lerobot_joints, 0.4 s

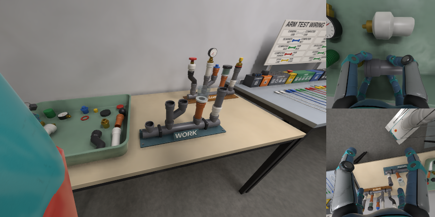R joints 109 40 -81 78 -67 94 151, 486 -99 465, 0 0 -100, 0 100 0, 126, tips 0 -73 123, 72 0 123, 0 72 123, -72 0 123. L joints -33 40 52 67 52 -78 37, -15 770 49, 4 7 -100, 20 -98 -6, 46, tips 0 27 122, 33 0 122, 0 -33 122, -27 0 122. Torso joints 524. Base. Head 43 33. Camera 141 61 397, 61 57 -55, 68 -73 0
{"right_j1.pos": 108.9, "right_j2.pos": 40.3, "right_j3.pos": -81.5, "right_j4.pos": 78.4, "right_j5.pos": -66.9, "right_j6.pos": 93.7, "right_j7.pos": 150.7, "right_grip.pos": 100, "right_thumb_x.pos": 0.0, "right_thumb_y.pos": -72.6, "right_thumb_z.pos": 123.2, "right_index_x.pos": 72.4, "right_index_y.pos": 0.0, "right_index_z.pos": 123.3, "right_middle_x.pos": 0.0, "right_middle_y.pos": 72.4, "right_middle_z.pos": 123.3, "right_ring_x.pos": -72.4, "right_ring_y.pos": 0.0, "right_ring_z.pos": 123.3, "left_j1.pos": -32.9, "left_j2.pos": 40.1, "left_j3.pos": 52.0, "left_j4.pos": 66.6, "left_j5.pos": 51.8, "left_j6.pos": -78.4, "left_j7.pos": 37.0, "left_grip.pos": 37, "left_thumb_x.pos": 0.0, "left_thumb_y.pos": 26.6, "left_thumb_z.pos": 122.3, "left_index_x.pos": 33.0, "left_index_y.pos": 0.0, "left_index_z.pos": 122.4, "left_middle_x.pos": 0.0, "left_middle_y.pos": -33.3, "left_middle_z.pos": 122.4, "left_ring_x.pos": -26.7, "left_ring_y.pos": 0.0, "left_ring_z.pos": 122.2, "t1.pos": 523.6, "forward.pos": 0.0, "left.pos": 0.0, "turn_left.pos": 0.0, "pan.pos": 42.9, "tilt.pos": 33.2}

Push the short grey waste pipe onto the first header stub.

{"right_j1.pos": 108.9, "right_j2.pos": 40.3, "right_j3.pos": -81.5, "right_j4.pos": 78.4, "right_j5.pos": -66.9, "right_j6.pos": 93.7, "right_j7.pos": 150.7, "right_grip.pos": 100, "right_thumb_x.pos": 0.0, "right_thumb_y.pos": -72.5, "right_thumb_z.pos": 123.2, "right_index_x.pos": 72.3, "right_index_y.pos": 0.0, "right_index_z.pos": 123.3, "right_middle_x.pos": 0.0, "right_middle_y.pos": 72.3, "right_middle_z.pos": 123.3, "right_ring_x.pos": -72.3, "right_ring_y.pos": 0.0, "right_ring_z.pos": 123.3, "left_j1.pos": -34.2, "left_j2.pos": 39.0, "left_j3.pos": 51.6, "left_j4.pos": 85.4, "left_j5.pos": 50.6, "left_j6.pos": -88.1, "left_j7.pos": 50.9, "left_grip.pos": 25, "left_thumb_x.pos": 0.0, "left_thumb_y.pos": 3.5, "left_thumb_z.pos": 111.0, "left_index_x.pos": -1.2, "left_index_y.pos": 0.0, "left_index_z.pos": 106.0, "left_middle_x.pos": 0.0, "left_middle_y.pos": 1.9, "left_middle_z.pos": 105.1, "left_ring_x.pos": 5.1, "left_ring_y.pos": 0.0, "left_ring_z.pos": 104.2, "t1.pos": 523.6, "forward.pos": 0.1, "left.pos": 0.1, "turn_left.pos": 0.0, "pan.pos": 42.9, "tilt.pos": 33.2}
